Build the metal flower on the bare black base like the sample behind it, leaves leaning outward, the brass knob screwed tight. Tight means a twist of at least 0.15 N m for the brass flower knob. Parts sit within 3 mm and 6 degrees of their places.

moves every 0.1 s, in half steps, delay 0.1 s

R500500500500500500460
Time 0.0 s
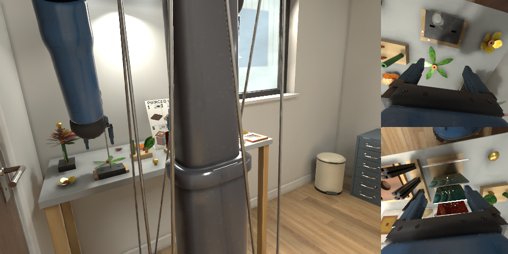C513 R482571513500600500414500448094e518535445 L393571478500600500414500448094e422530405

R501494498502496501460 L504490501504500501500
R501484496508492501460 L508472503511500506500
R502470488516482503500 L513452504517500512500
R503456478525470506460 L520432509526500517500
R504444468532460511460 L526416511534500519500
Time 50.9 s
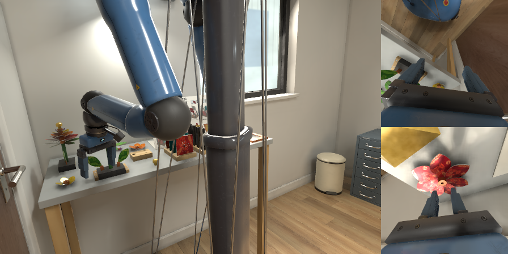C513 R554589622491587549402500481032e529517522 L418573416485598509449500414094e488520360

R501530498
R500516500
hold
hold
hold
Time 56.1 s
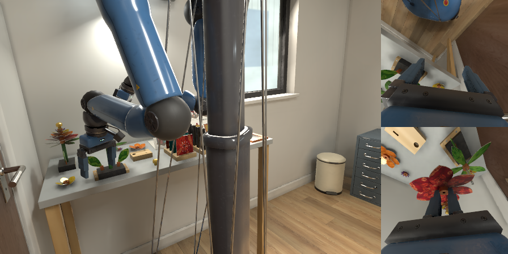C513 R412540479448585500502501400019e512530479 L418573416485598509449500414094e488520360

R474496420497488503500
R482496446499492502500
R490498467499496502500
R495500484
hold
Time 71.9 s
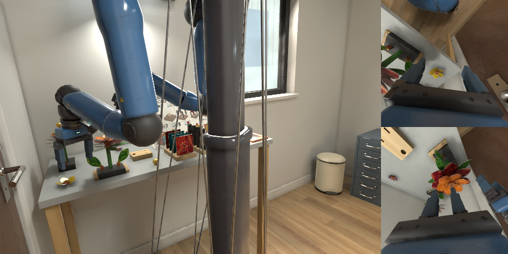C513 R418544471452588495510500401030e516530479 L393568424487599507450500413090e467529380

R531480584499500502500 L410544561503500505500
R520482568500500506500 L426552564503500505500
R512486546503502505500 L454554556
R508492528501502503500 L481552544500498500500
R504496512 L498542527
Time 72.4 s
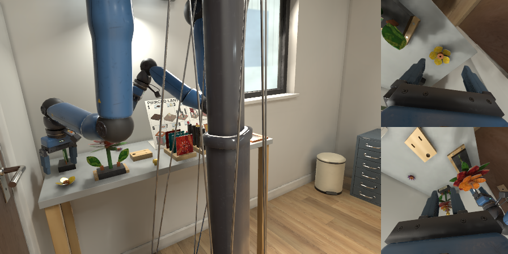C513 R426538491451587495510500400030e520530477 L370580440485598509451500413090e447529392

R503498503 L503528509
L502514501
L503508499
hold
hold
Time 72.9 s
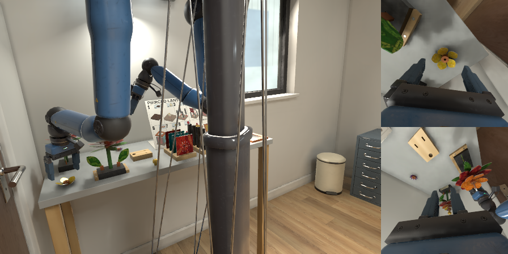C513 R426538493450587495510500400030e520530476 L370587443485598509451500413090e445529394

hold
hold
hold
L498506499500512500500
L498512499500526500500
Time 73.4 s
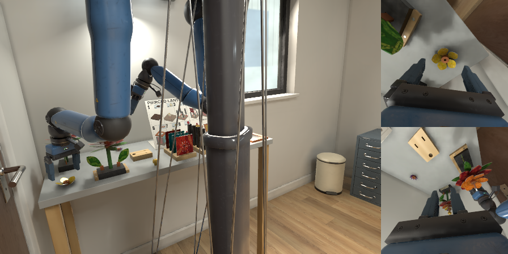C513 R426538493450587495510500400030e520530476 L370587443485598509450500413090e445529394

L496514499500542500500
L496514499500554500500
L496516499500552500500
L498520499500542500500
L499522497500522500500
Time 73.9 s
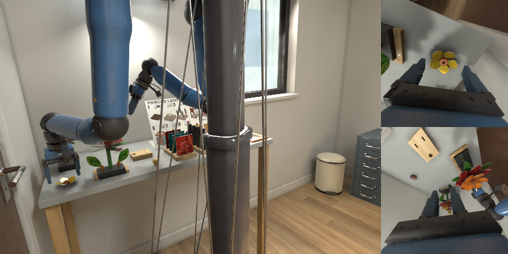C513 R426538493450587495510500400030e520530476 L369591443490598514419500442090e444529394

L501522498
L502514501
hold
hold
hold
L500500500500502500460
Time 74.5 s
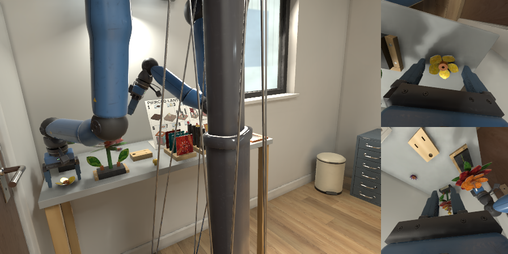C513 R426538493450587495510500400030e520530476 L369595443491598515415500447090e443529394

L500500500500502500460
L498500499500500500460
hold
L500498500
L502498501500500500460
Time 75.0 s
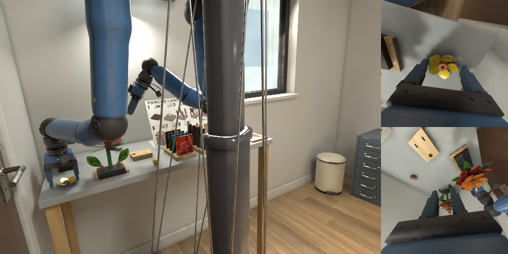C513 R426538493450587495510500400030e520530476 L369595443491598515415500447072e443529394

L503500499500500500490
L501500498500500500490
L500498500500500500490
hold
L500500500
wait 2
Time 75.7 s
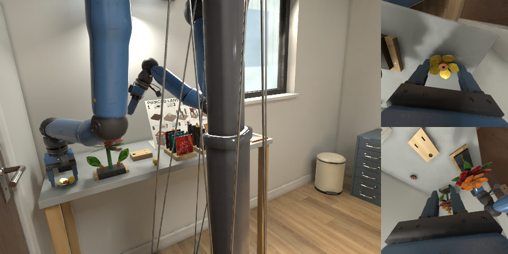C513 R426538493450587495510500400030e520530476 L369595443491598515415500447069e443529394

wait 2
L500482506
L501462517498502499500
L501442534497502497500
L502426551497504497500
L504416564499506497500
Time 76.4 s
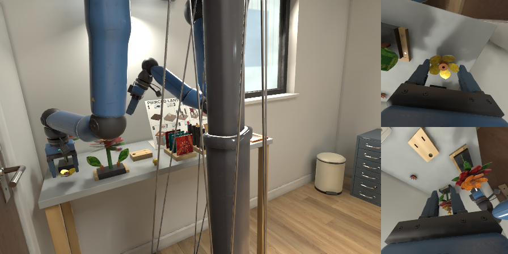C513 R426538493450587495510500400030e520530476 L369586448492599513414500448069e441528396

L508410570499506497500
L511410575501506498500
L510414577502506501500
L507418580502506501500
L503418585502504501500
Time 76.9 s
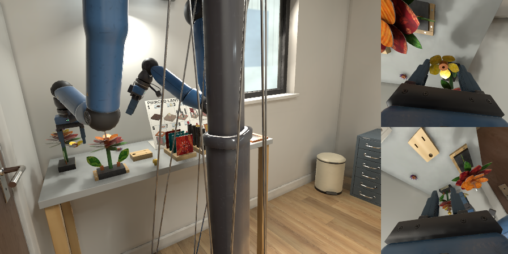C513 R426538493450587495510500400030e520530476 L371561469493599514412500453069e433524407

L498422588501502503500
L494424589501502503500
L492424588502502501500
L491426584502502501500
L493436571502502501500
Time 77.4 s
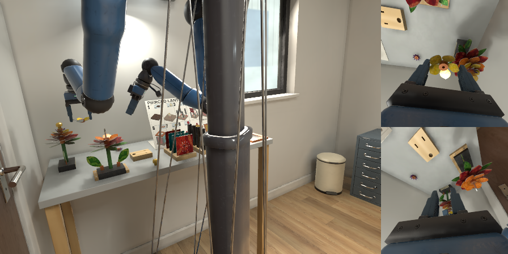C513 R426538493450587495510500400030e520530476 L370540493492599515411500455069e423514426

R501498498 L496446558
L498462537502502501500
L499478521
L501490509
hold
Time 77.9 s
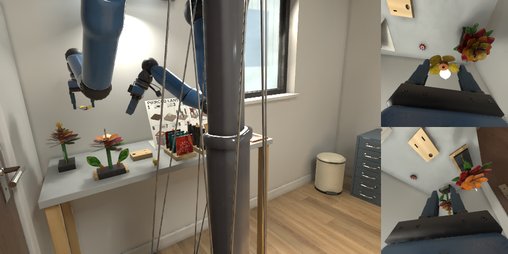C513 R426537493450587495510500400030e520530476 L369529505492598516410500457069e418503437

hold
hold
B497497505
B492492514
L503498499 B487487524
B482482533
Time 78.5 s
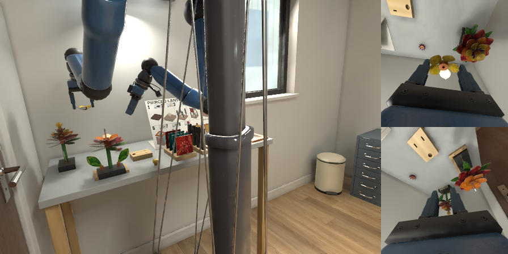C513 R426538492451587494512500401030e521530477 L369529503492598516411500455069e420503436

B478476542
B474472549
B471469555
B469467560
B468465562
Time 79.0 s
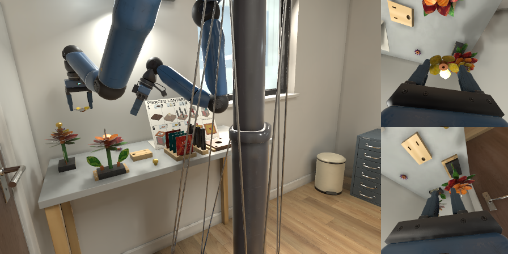C513 R434537484452587486528500404030e529530486 L375529485489598514420500440069e436503428

B468464564
B467463564
B468465562
B470467559
B472469555
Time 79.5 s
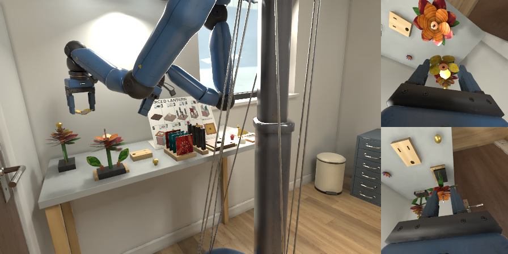C513 R446537476457587475551500414030e538530500 L389529462486598511437500423069e462503422

B475473548
B479478541
B483482533
B487487524
B492493514
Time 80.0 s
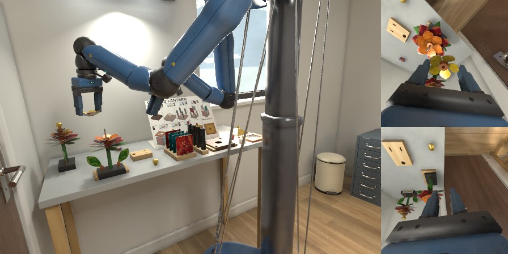C513 R456537472462587467565500424030e542530512 L402529449484598508451500413069e481503421

hold
hold
L497502497501500498500
hold
hold
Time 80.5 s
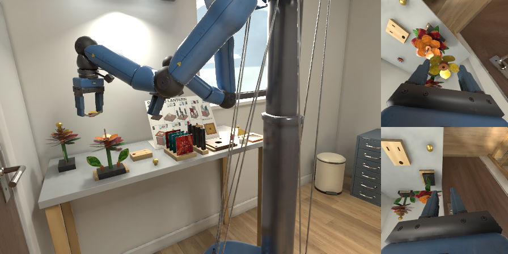C513 R457538471463587466567500426030e542530513 L404529446485598508454500411069e483503421

hold
hold
hold
hold
L499500497
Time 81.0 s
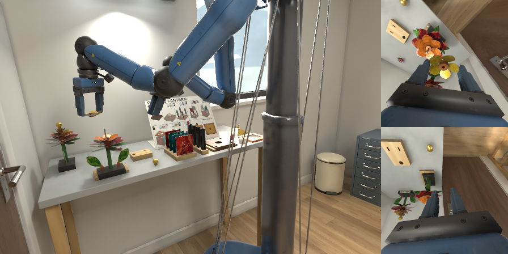C513 R458537471463587466567500426030e542530513 L404529447485599508454500411069e483503421

L501502504
L504508518501498503500
L508516534501496503500
L510526552503494505500
L512532559503494505500
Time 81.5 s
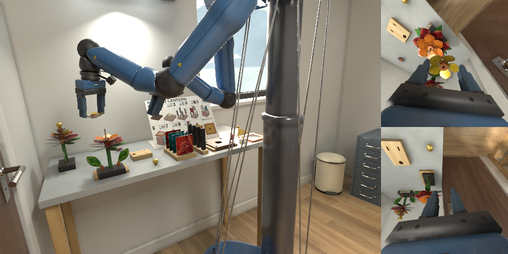C513 R457538471463587466567500426030e542530513 L405531450484598508455500411069e485504423

L511532550503496505500
L507528536
L504522520501498503500
L501514509
L502508501
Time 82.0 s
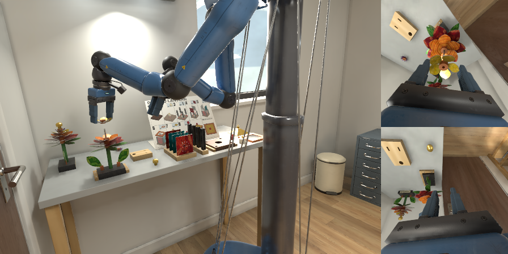C513 R457537471463587466567500426030e542530513 L407539462480597509458500409069e489506427

L502504501
L500502500
L500500500
hold
hold
hold
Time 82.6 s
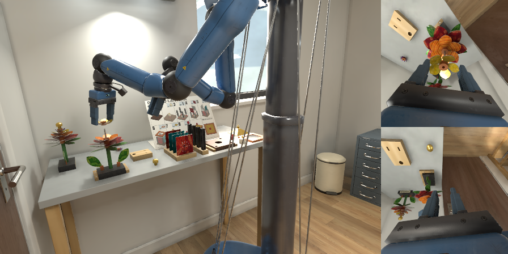C513 R457537471463587466567500426030e542530513 L407541462480597509458500409069e489507427

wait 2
L501510498
L501520498
L501520498
L500516500
L500512500
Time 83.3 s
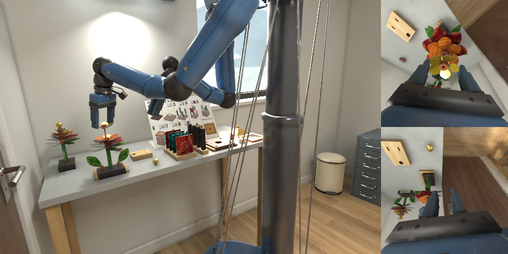C513 R457537471463587466567500426030e542530513 L407544462480597509458500409069e490508427

L503512499
L503520499
L500518500
L500510500
hold
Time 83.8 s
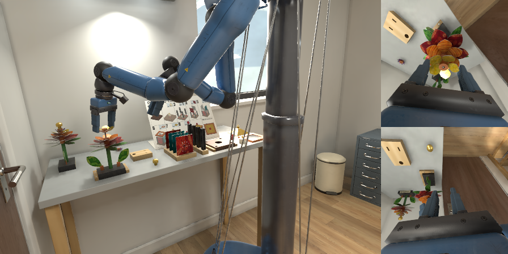C513 R457538471463587466567500426030e542530513 L407548462480597509458500409069e491509426

hold
hold
hold
L500514500497500495500
L499530502495500490500
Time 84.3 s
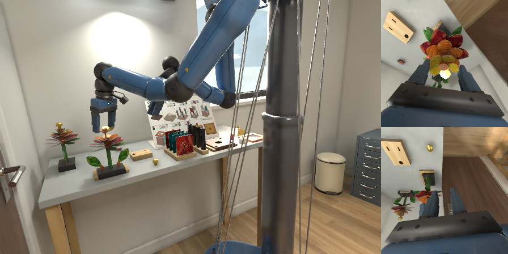C513 R457537471463587466567500426030e542530513 L407549462480598509458500409069e491509426

L499530502
L499520502
L502510501
hold
hold
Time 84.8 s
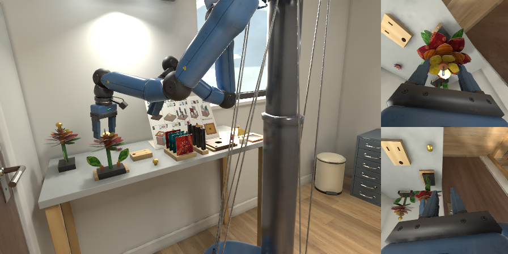C513 R457537471463587466567500426030e542530513 L407555462484598507459500409069e490507427

L500500500501500498500
hold
hold
L500500500500500500516
hold
hold
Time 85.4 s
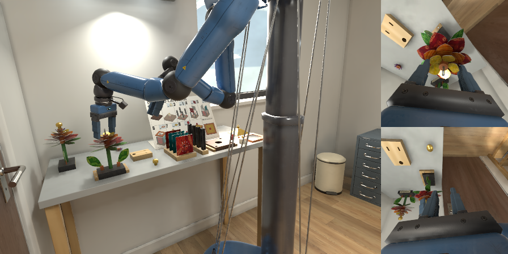C513 R457537471463587466567500426030e542530513 L407555462485599508458500409069e489507427

hold
hold
hold
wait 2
R487508513501504498534 L500480500
R472520529503510499500 L501462498
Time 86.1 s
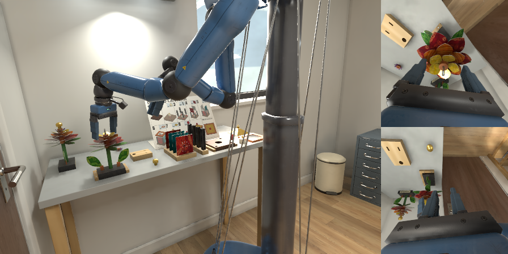C513 R457538471463587467567500426030e542530513 L407554462485599508458501409085e489507427

R453532546503516497500 L508464488
R440544560504522493500 L520474473
R431552570505526491500 L537486447499500502500
R427556575505528491500 L550492424501500504500
R424554576505530491500 L557498409503498505500
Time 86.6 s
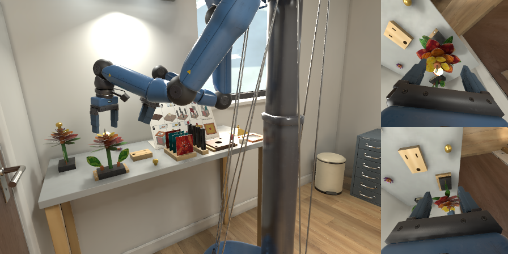C513 R441549487463590476551499414064e536530511 L413547454483598508458500409085e493511424

R424554576507532492500 L557504405502498507500
R426554579506532494500 L547522408500500506500
R425554581504532493500 L538536416499500502500
R425554581503532492500 L536536428498498493500
R423554580503532492500 L539530439497498489500
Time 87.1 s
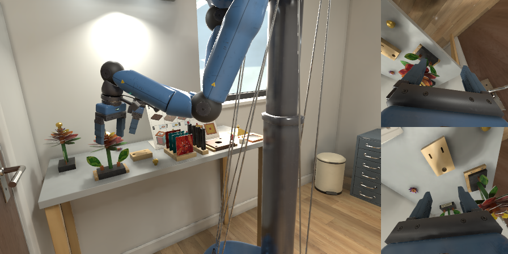C513 R420565508466593491524499403064e520529511 L427552429479597509459500409085e511523411

R423554580502530494500 L529520457497500491500
R424554578502530494500 L517510474
R427554575503530492500 L508502488
R431550570502528494500 L503500497
R443542559501522496500
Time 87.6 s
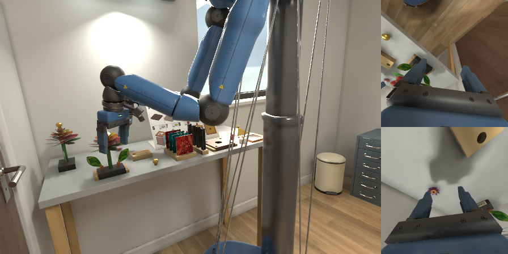C513 R399580529472596501496500400064e497522516 L432555421484598507460500409085e516525407

R456532544499516496500
R470520528501510498500
R482510515500506500500 L503498499
R493506508500504500500 L503498499
R496502505
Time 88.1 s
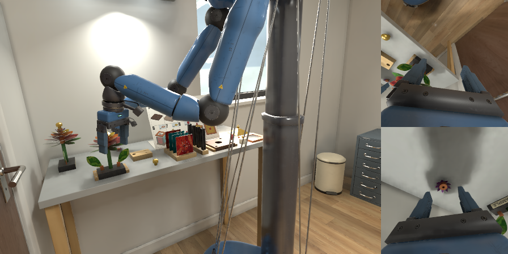C513 R390587538475597503484499401064e482513521 L432555421484599507460500409085e516525407

hold
hold
hold
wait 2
R500510500500508500500
R500520500500514500500
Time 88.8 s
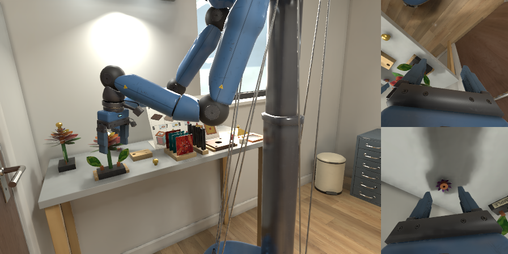C513 R390588539474597504484500401064e481512521 L432555421484599507460500409085e516525407

R500528500500516500500
R500532500500514500500
R499526502500508500500
R502516501
R500506500
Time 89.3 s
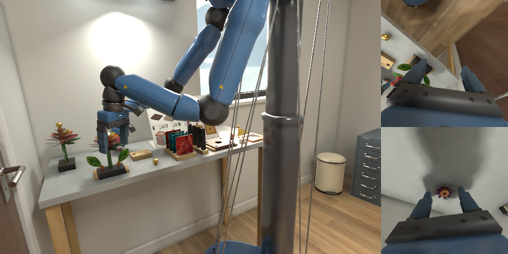C513 R390595539475597507472500404064e478510521 L432555421484599507460500409085e516525407

hold
R500498500
hold
R500500500500500500460
R500500500500500500460
R500498500500500500460
hold
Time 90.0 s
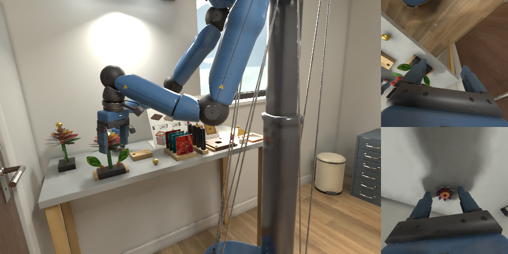C513 R390596539475597507472500404064e477509521 L432555421484599507460500409085e516525407

hold
R502500501500500500460
R500500500500500500490
R500500500500500500490
R500500500500500500490
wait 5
R502486488500498500500
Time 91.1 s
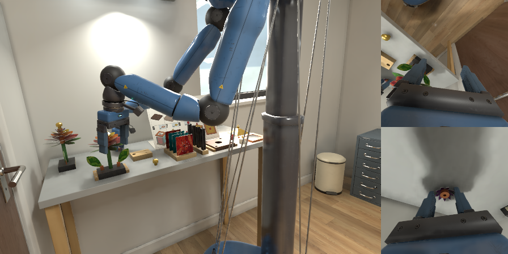C513 R390596539475597507472500404046e477509521 L432555421484598507460500409085e516525407

R505468472500496500500
R510454444500490500500
R517444417500486500500
R524434403502482501500
R526426401501478503500
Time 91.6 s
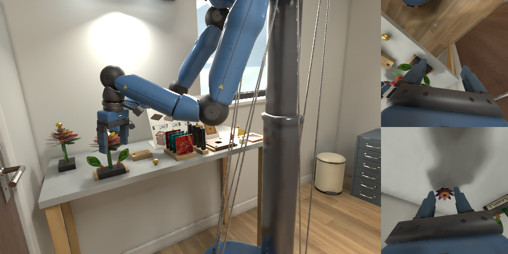C513 R392587527475597505478500402046e485516516 L432555421484599507460500409085e516525407

R534420410499474504500
R541412421499472504500
R546406431498470506500
R545404433500468506500
R537414420501470504500
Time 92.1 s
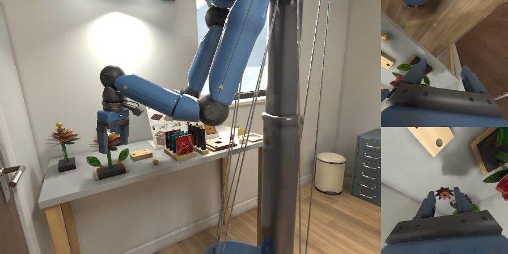C513 R402563504470595499503500400046e498523508 L432555421484599507460500409085e516525407

R526426401499472502500
R514440389498474499500
R502452385499478497500
R497466400501484498500
R497478421501488498500
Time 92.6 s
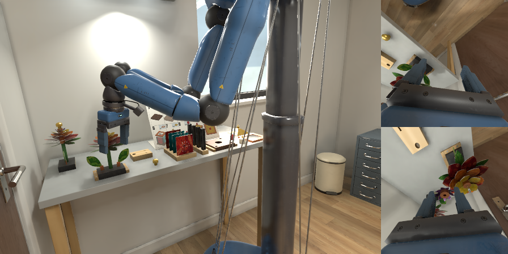C513 R408544477469595491528500404046e497522501 L432555421484599507460500408085e516525407

R499488447499492497500
R500492468498494499500
R501496484
R501500492
hold
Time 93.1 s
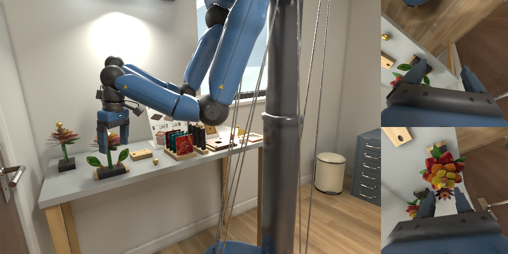C513 R408541463471595489535500406046e493519495 L432555421484599507460500409085e516525407

hold
hold
hold
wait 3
R500510500
R500520500
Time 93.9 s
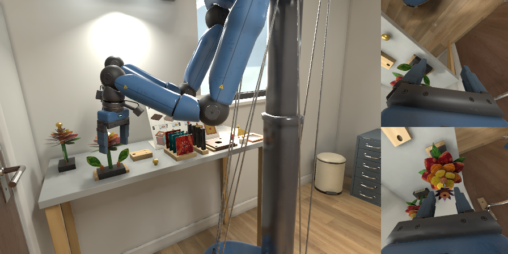C513 R408541463471595489535500406046e493519495 L432555421484599507460500409085e516525407

R500520500
R502516501
R502514501
R502512501
R502514501
